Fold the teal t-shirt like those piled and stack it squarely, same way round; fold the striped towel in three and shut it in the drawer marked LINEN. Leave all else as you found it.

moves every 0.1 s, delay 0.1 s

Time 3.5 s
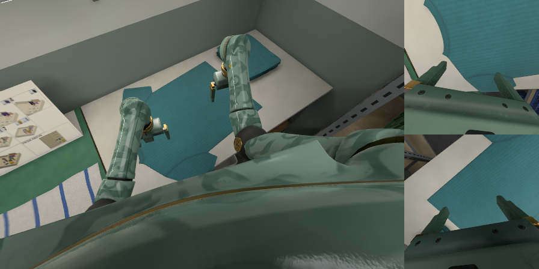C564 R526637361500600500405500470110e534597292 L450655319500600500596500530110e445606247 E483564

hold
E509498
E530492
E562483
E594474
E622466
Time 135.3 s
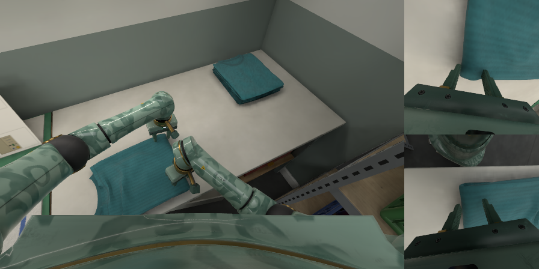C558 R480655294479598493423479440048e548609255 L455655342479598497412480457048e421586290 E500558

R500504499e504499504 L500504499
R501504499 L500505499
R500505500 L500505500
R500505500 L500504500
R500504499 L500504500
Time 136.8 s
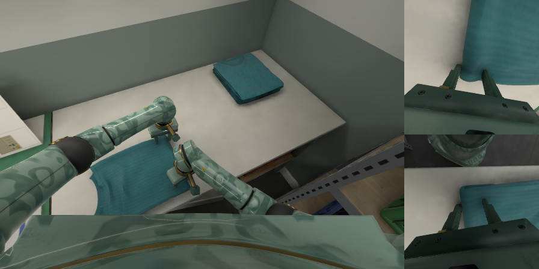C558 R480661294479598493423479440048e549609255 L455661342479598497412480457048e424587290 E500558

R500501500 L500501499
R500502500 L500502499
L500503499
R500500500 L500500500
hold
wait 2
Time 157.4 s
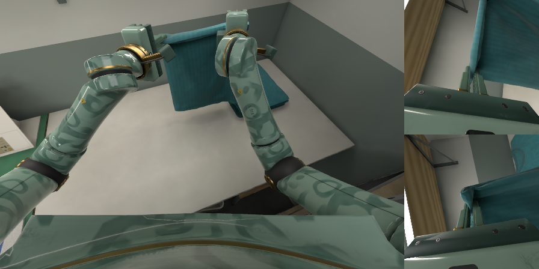C558 R524559380510518598506598482007e551595282 L475559365528518594506598480007e410590280 E500558

hold
hold
hold
hold
hold
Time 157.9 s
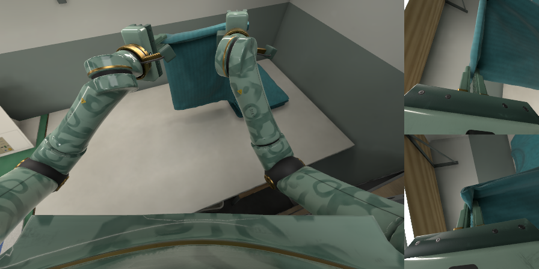C558 R524559380510518598506598482007e551595282 L475559365528518594506598480007e410590280 E500558

hold
hold
hold
hold
R505499503 L504499501
R510500506 L510500504500501500500
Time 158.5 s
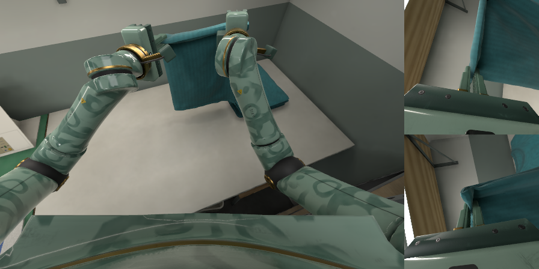C558 R525559381510517598506598482007e552595282 L476559365528518594506598480007e411590280 E500558

R514500509 L514500507500501499500
R516500510500501499500 L516500508500501499500
R517501511 L517500509500502499500
R518501512 L518500509500502499500
R519500512 L519500510500502499500
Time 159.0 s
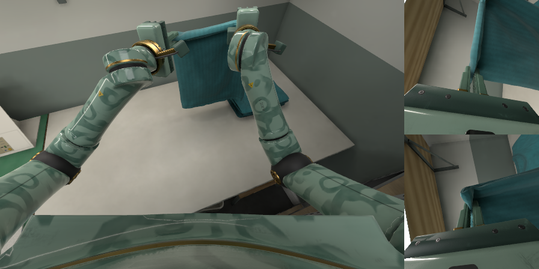C558 R533560386511518598506598482007e557594284 L484560370531518593507598479007e418590285 E500558

R520500513501501499500 L520501510500502499500
R519500513 L520500510500502499500
R518500512500501500500 L519500509500502499500
R517500511e512495506 L517500508
R516500510500501499500 L516499508500501499500
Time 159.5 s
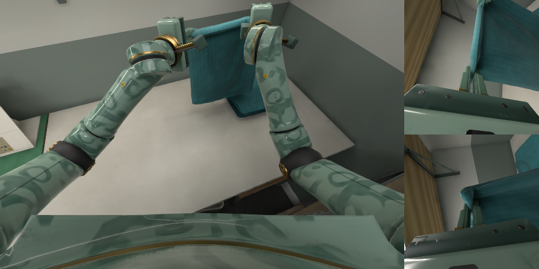C558 R543560394512518598506598482007e563592287 L495560376534518592508597478007e426588289 E500558

R514500509 L514500507500501499500
R512499507 L511500505501501499500
R506499503 L506499502501501499500
hold
hold
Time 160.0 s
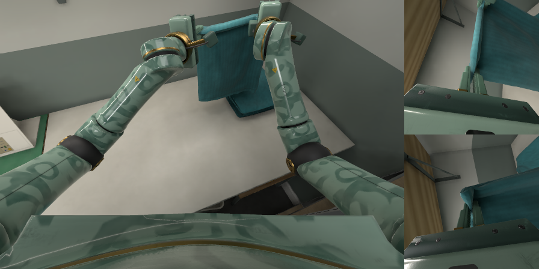C558 R547560397512518598507598481007e565590288 L500560379536518592508597478007e430587291 E500558

hold
hold
hold
Re500502502 Le500502501
R500498500e501504504 Le500505503
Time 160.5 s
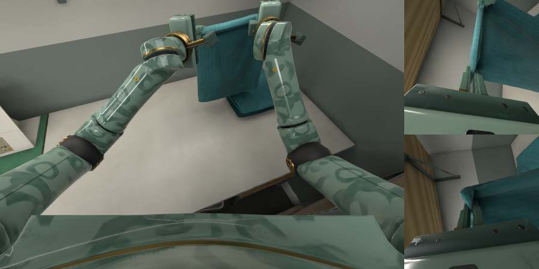C558 R547560397512518598507598481007e565590289 L500560379536518592508597478007e430587291 E500558

Re501506505 L499498499e501506505
Re500507506 Le501507506
Re500508507 Le502509507
Re500510508 L500498498e503511508
R500498499e500510510 Le503511509
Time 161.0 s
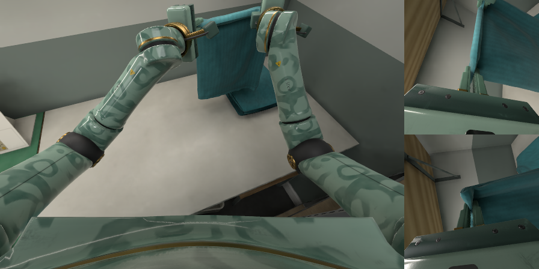C558 R547553395512518598507598481007e566588291 L500553377536518592508597478007e431584293 E500558

Re500511511 Le503512510
Re500511512 Le504513511
Re500511513 Le505513511
R501497499e500511513 Le505513511
Re500511513 Le506513512
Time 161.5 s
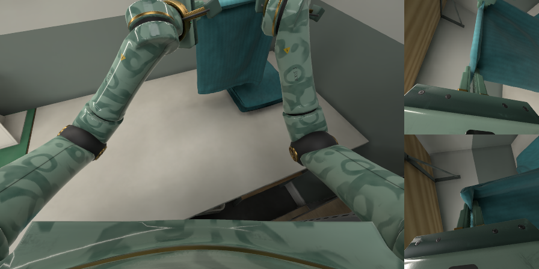C558 R547543392512518598507598481007e566583293 L500543374536518592508597478007e433580295 E500558

Re500510514 Le506512512
R500498499e500510514 Le506512512
Re500509513 Le507512512
Re500509513 Le507512512
Re500509514 Le507511512
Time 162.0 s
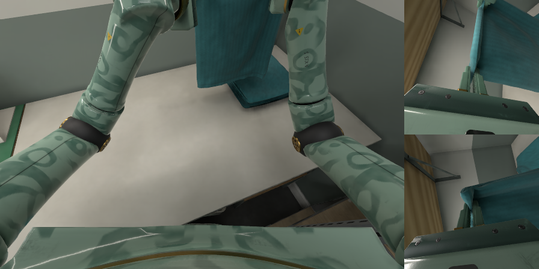C558 R547531387512518598507598481007e566577297 L500531369536518592508597478007e437575298 E500558

R500499499e500509514 Le507511512
Re501508514 L499500499e507511512
Re501506512 Le506509511
Re500505510 Le506507509
R500499499e500504508 L500499498e505506507
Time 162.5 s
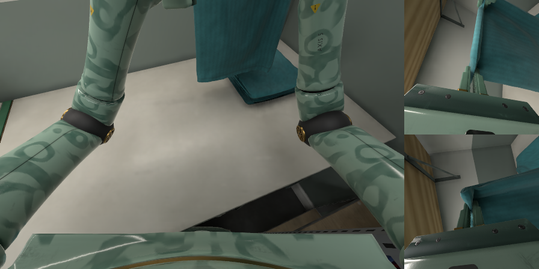C558 R548520383512518598508598481007e566571299 L500521365536518592508597478007e441570300 E500558

Re500504506 Le503505505
L500500499
Re500502503 Le501503502
hold
hold
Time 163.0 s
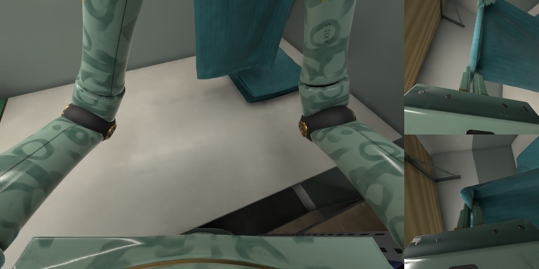C558 R548517382512518598508598481007e566569300 L500517364536517592508597478007e443568301 E500558

hold
hold
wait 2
E498498
E485481
E464454
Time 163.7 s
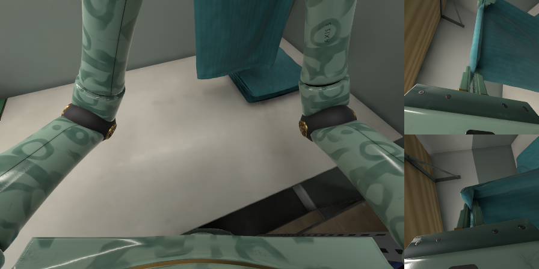C558 R547517382512518598508598481007e566569300 L499517364535517592509597478007e442568301 E500558

E444428
E436418
E446430
hold
hold
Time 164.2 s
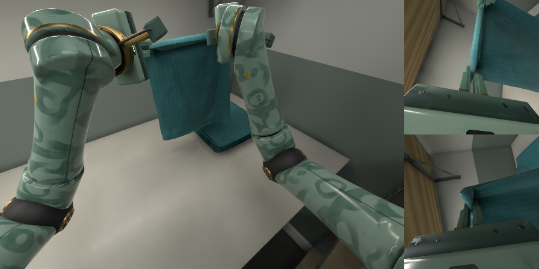C538 R504524384484518597513598484007e545576311 L463524353508517598514597482007e426575277 E484537

hold
hold
hold
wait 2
R503500504 L503500503
R507500509500501500500 L507500508
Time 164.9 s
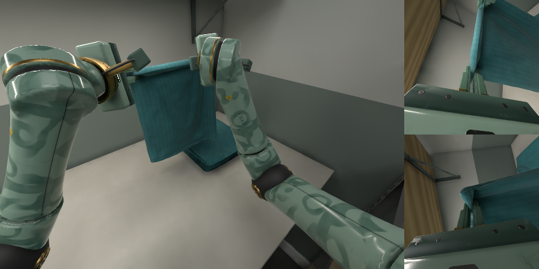C535 R499525383482518597513598485007e542577312 L459525352505517598515597482007e424576274 E482535

R510501513 L509501512500501500500
R511500514501501500500 L510501513
R511500515501501500500 L512500514
R513500516501502500500 L513500515
R514500518 L514500517
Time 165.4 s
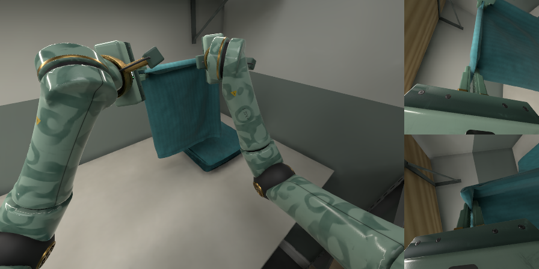C535 R505526392483518597513598484007e544576313 L465526360506518598515597481007e428572277 E482535

R515500519e507496504 L515501518501501499500
R515500520500502500500e508495504 L515501518
R516500521 L515501519
R516500520501502499500 L516501520500501500500
R516501520 L516500520
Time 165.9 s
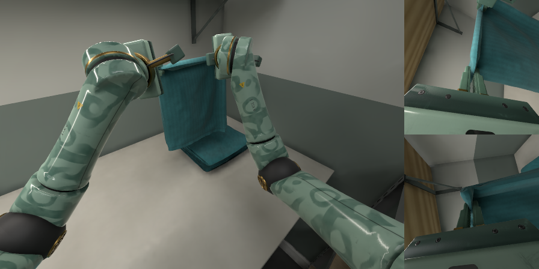C535 R513526403485518597512598484007e547573315 L473526371507518598515597481007e434567280 E482535

R516500520 L515500519
R515500520501502500500 L516501519501501499500
R515500520 L515501518
R514500519500502499500 L514501517
R514500518 L514500517
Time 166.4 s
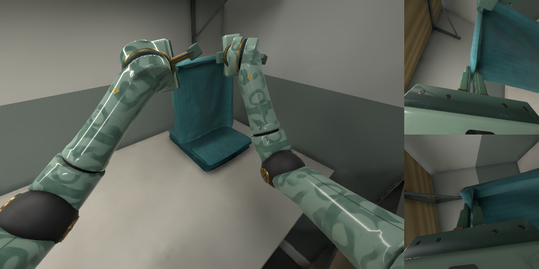C535 R521527415488518598513598484007e548569316 L481527382508518598516597481007e441559283 E482535

R514499517501501500500e506491504 L514500516500501500500
R513500515501501500500 L512501515
R511499514e498493502 L511501513501501500500e508485502
R509500512501502500500e493494501 L510500511e506485502
R507500509e494495501 L507500509e505486501
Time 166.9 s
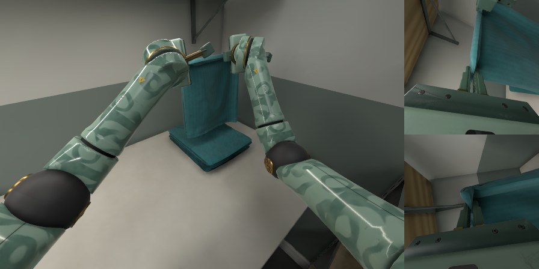C535 R527528424489518598513598484007e549565318 L488527391509517598515597481007e447550284 E482535

R505499505e497496501 L504500504
Re498498500
L499499499
hold
hold
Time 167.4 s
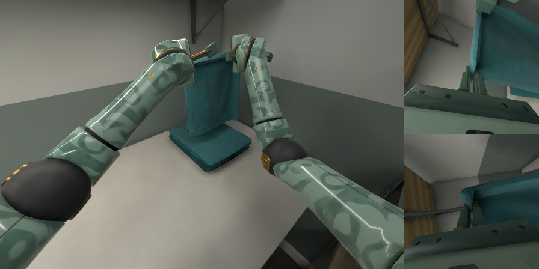C535 R529528426490517598512598484007e548564318 L490528393509517598515597481007e448548284 E482535

hold
hold
hold
hold
hold
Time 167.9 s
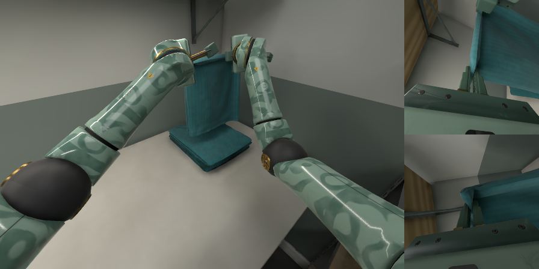C535 R529528426490517598512598484007e548564318 L490528393509517598515597481007e448548284 E482535

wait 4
R503499496500499500500 L502500495
R517499479499495500500e504519495 L516499477e495510500
R533499460499492501500e504531490 L532499458e496515499
R541498450500494501500e499531487 L540498449e501511499
R539498453e494523488 L539498452e503501500
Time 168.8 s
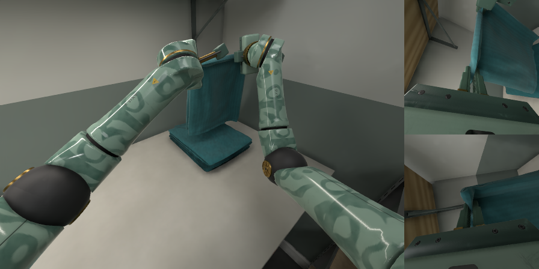C535 R536528417483518597513598484007e550571316 L497527384509517598515597482007e447552284 E482535

R524501472e494512493 L523500471e501497500
R508501491 L507500490
hold
hold
hold
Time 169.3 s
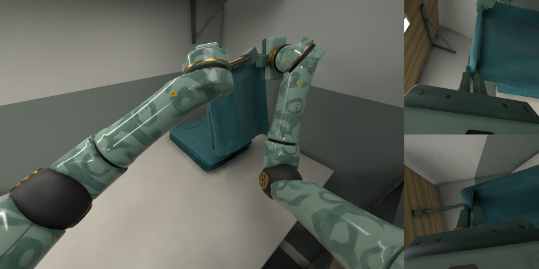C535 R547528404481518597513598484007e548578313 L507528371509518598515597481007e448552284 E482535

hold
R500499499
hold
L500499499
hold
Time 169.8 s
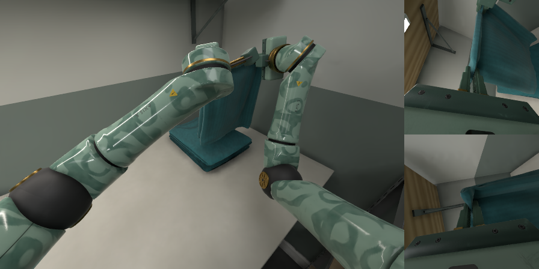C535 R547528404481518597513598484007e548578313 L507528371509518598515597481007e448552284 E482535

hold
hold
hold
hold
hold
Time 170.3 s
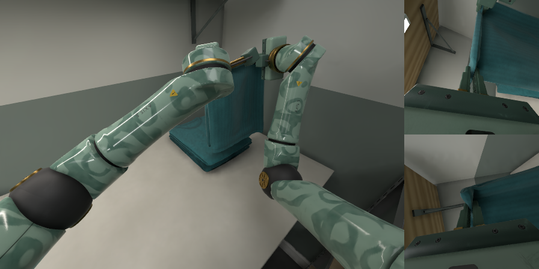C535 R547528404481518597513598484007e548578313 L507528371509518598515597481007e448552284 E482535

hold
hold
hold
hold
hold
